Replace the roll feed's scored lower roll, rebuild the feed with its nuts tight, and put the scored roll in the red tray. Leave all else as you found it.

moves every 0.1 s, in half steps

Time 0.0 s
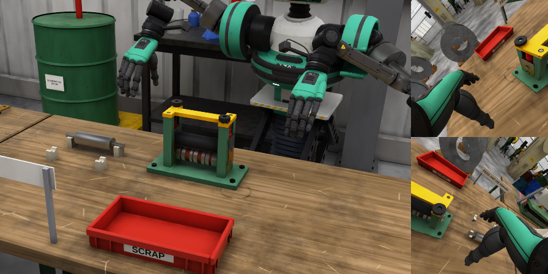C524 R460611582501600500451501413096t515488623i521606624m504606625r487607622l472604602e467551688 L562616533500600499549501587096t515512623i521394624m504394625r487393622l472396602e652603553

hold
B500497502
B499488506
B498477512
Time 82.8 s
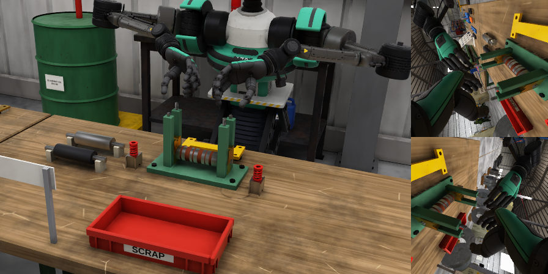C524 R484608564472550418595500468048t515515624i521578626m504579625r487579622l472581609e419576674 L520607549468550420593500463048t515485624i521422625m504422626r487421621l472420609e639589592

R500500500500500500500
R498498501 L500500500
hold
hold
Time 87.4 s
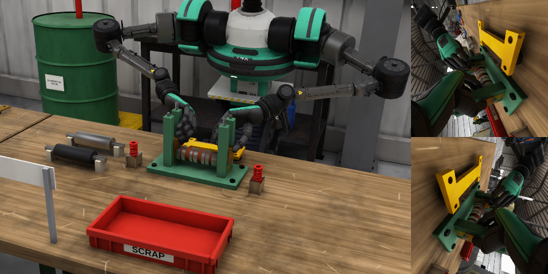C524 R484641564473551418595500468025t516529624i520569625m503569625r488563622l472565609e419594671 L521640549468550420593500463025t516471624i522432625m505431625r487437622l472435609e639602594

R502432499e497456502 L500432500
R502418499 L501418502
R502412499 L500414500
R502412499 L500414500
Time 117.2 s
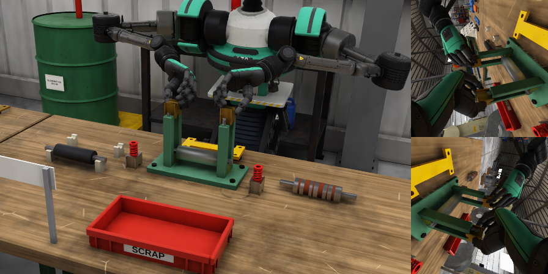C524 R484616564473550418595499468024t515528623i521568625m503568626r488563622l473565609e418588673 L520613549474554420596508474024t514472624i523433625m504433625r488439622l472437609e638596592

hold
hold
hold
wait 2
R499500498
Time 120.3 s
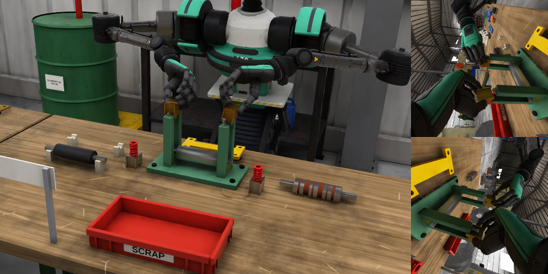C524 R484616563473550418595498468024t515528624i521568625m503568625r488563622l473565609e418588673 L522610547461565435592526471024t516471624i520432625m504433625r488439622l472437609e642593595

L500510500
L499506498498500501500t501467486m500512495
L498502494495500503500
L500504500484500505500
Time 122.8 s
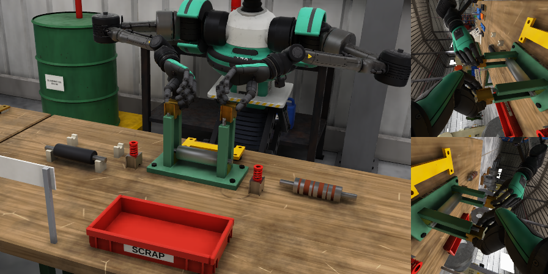C524 R484616563473550418595498468024t515528624i521568625m503568625r488563622l473565609e418588673 L521609548466559427594516469024t513471624i519433625m504433625r488439622l472437609e641594593

L506496498510494512500
L504496500509496511500
L503494498507496510500
L503496498504498507500t505467486m501513495
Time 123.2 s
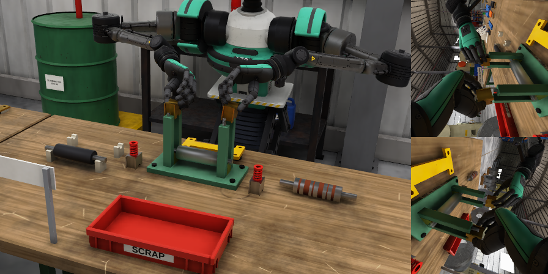C524 R484616563473550418595498468024t515528624i521568625m503568625r488563622l473565609e418588673 L522609547463561430593526474024t513471624i519433625m504433625r488439622l472437609e642595595

hold
L501498502
hold
hold
hold
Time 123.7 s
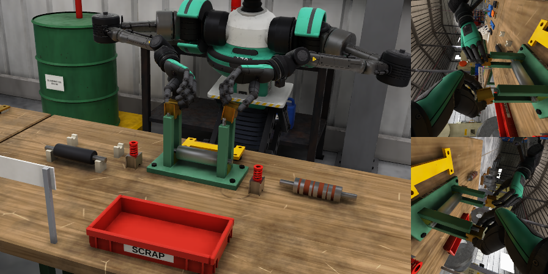C524 R484616563473550418595498468024t515528624i521568625m504568625r488563622l473565609e418588673 L522609547463561430593527474024t514472624i519433625m504433625r488439622l472437609e642595595

Rt503532487m502485494
hold
hold
L501504502503500501500
L501508502507502500500
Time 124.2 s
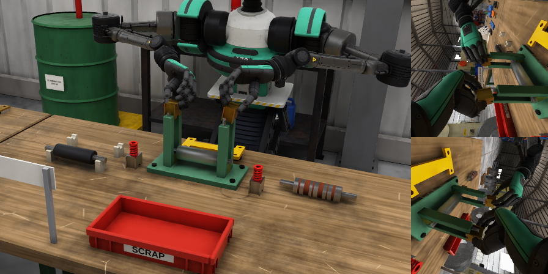C524 R484616563473550418595498468025t515528624i521568625m505568625r488563622l473565609e418588673 L522610547463563431593527474024t514472624i519433625m504433625r488439622l472437609e642595595

L503510501
L500508500
L499506498498500501500
L498502494495500503500
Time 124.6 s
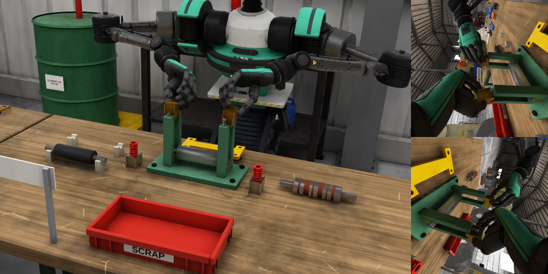C524 R484616563473550418595498468025t515528624i521568625m505568625r488563622l473565609e418588673 L522612547462563432592528474024t514472624i519433625m504433625r488439622l472437609e642595595

L502504499485500507500
L502508506478500507500
L497506509482500502500
L491502508491500497500
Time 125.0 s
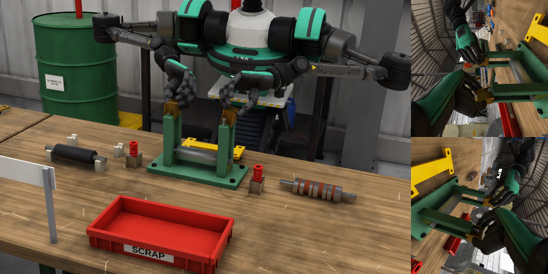C524 R484616563473550418595498468025t515528624i521568625m505568625r488563622l473565609e418588673 L522613548460553425592527471024t515472624i519433625m504433625r488439622l472437609e644598597

L490502507495500489500
L492504505494500483500
L494504506491500479500
L496504505491500479500
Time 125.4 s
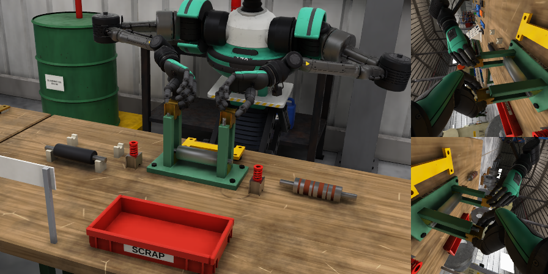C524 R484616563473550418595498468025t515528624i521568625m505568625r488563622l473565609e418588673 L521614548468554423594513470024t514472624i520433625m504433625r488439622l472437609e641597594

L498502504494500487500
hold
hold
hold
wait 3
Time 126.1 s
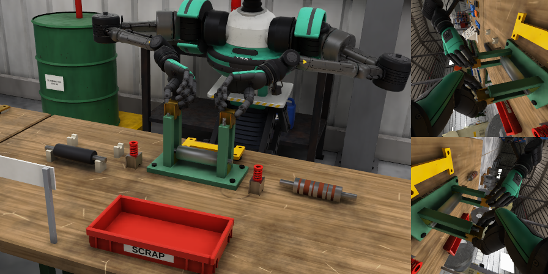C524 R484616563473550418595498468025t515528624i521568625m505568625r488563622l473565609e418588673 L520614548470554422595509470024t514472624i520433625m504433625r488439622l472437609e639597593

R500514500 L501512502
R498530501 L501530502e502506503
R498548501 L500546500e502510503
R500560500 L501556502
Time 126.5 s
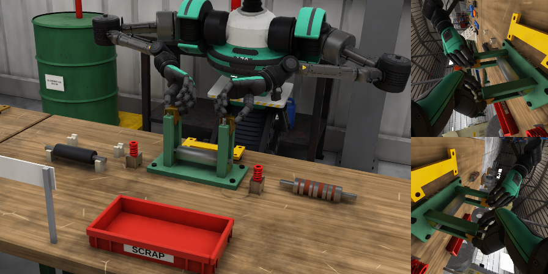C524 R484622563473550418595498468025t515528624i521568625m505568625r488563622l473565609e418591673 L520620548470554422595509470024t514472624i520432625m504433625r488439622l472437609e640598594

R500564500 L501560502
R498562501 L501560502
R498560501 L501558502
R500556500e505522497 L499554503
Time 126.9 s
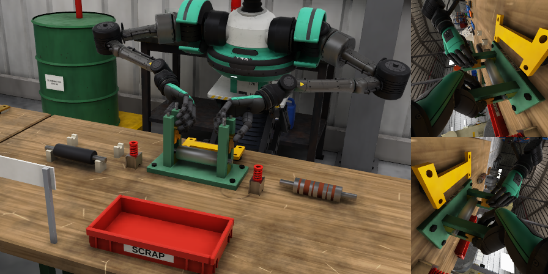C524 R484635563473550418595498468025t516528624i521568625m505568625r488563622l473565609e419598673 L520634548470554422595509470024t514472624i520432625m504433626r488439622l472437609e640604595

R500544500 L499542503
R498528501 L501528502t503467486i501524491m500513494l500502499
R498514501
R498508501501500502500 L503508501
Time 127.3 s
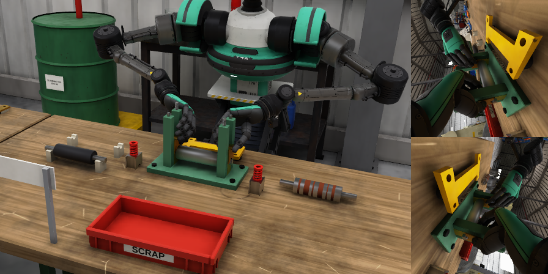C524 R484641563474549417595498468025t515528624i520568625m505568625r488563622l473565609e419600673 L520640548470554421595509470024t514472624i522433625m504433625r488439622l472438609e639607596

R499506498 Li498522492l501501500
L501502502
Rt502525491i500485496m499489495 L501502502503502501500t503474491i499517495m500510496
Rt501509498i500495499m500496499 L501500502t501491498i501506499m500503499
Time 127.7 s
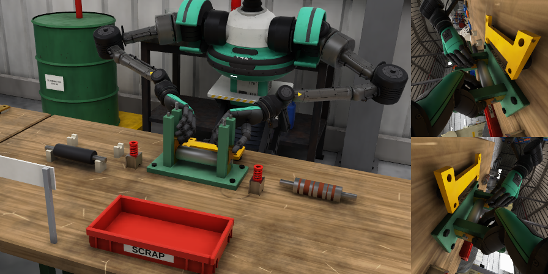C524 R484642563473549417595498468025t516528624i520568625m505568625r488563622l473565609e419600673 L520640548470554421595509470024t514472624i521433625m503433625r488439622l472438609e639607596

R497504499t500499500i500501500m500501500r500501500l500501500 L503498501t500501500i501500500m500499500r500499500l499500500
Rt500499500i500501500m501502500r500502500l500502500 L503498501t500501500i501499500m501498500r500498500l499499500
R497498499t499499500i500502500m501502500r500503500l500503500 L502492499t500501500i500498500m501498500r500497500l499498500
R499476498t500498499i500502500m501502499r500503500l500503500 L502472499t500501500i500498500m500498500r500497500l500497500
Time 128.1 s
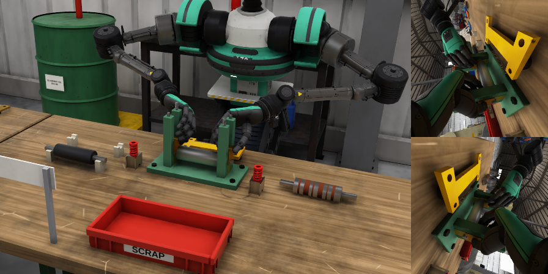C524 R484642563473550417595498468029t516526624i520570625m505570626r488565622l473566609e419600673 L520640549470555422595509469029t514475624i523431626m504431626r488437622l472436609e639607596

R499448498t500493500i501506501m500505500r500507500l500507500 L502446499t500506500i500495500m500495500r500493500l500494500
R501424502t500489500i501511500m499509500r500512500l500513500 L502428499t500512500i499490500m500490500r500486500l500487500
R502414503i501509500m499506500r500512500 L501418502t501510500i499492500m500492500l500487500
R501412502i500503500m499503500 L498414501t501505500i499496500r500492500l501490500
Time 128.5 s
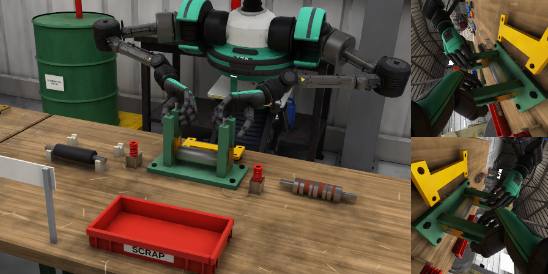C524 R484628563473550418595499468047t516517624i521580625m505578625r488576622l473578609e418593673 L521626548469555422595509469047t514484624i522422626m504423626r488424622l472424609e640601594

R502412499t499499500i500498500r500503500 L500414500l501495500
R502412499l500501500 L500412500
R494416499501502497500 L504418495503500498500
R466438498507516488500 L521442477518500491500
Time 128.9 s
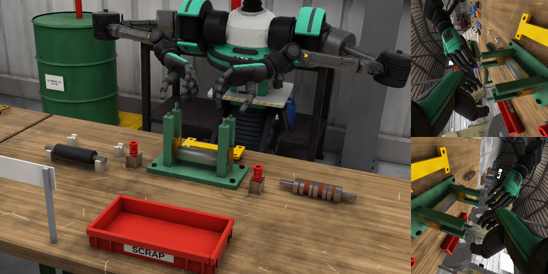C524 R483609563473550418595498468048t515515624i521578625m504578625r488579622l473581609e418585673 L521608548470556423595509469049t515485624i522422626m504421626r488422622l473419609e639594592

R435464495514530477500e498482518 L540466455534502483500
R414484491518538469500e496488524 L551482443546504480500
R404494488520540468500e497494521 L556492440551504479500
R401496487520542468500 L558496439552504478500
